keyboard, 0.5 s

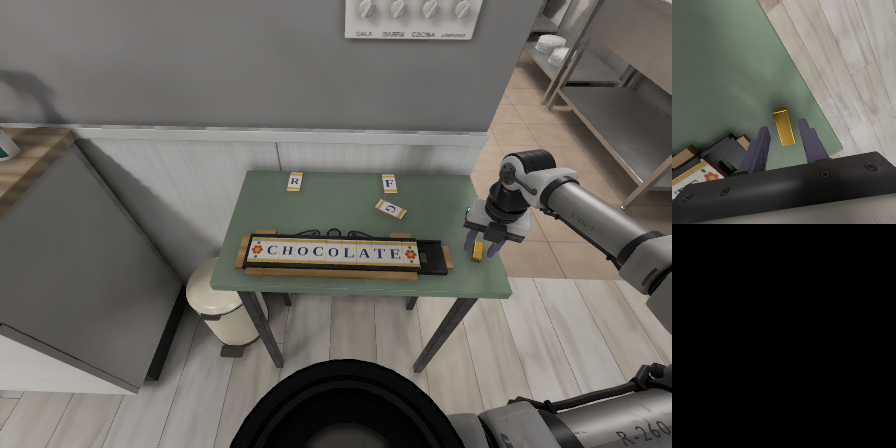R 322 565 403, 0 100 0, 92 0 -38, 40. Camera 594, 0 77 64, 100 0 0

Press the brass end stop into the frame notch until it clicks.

> x31
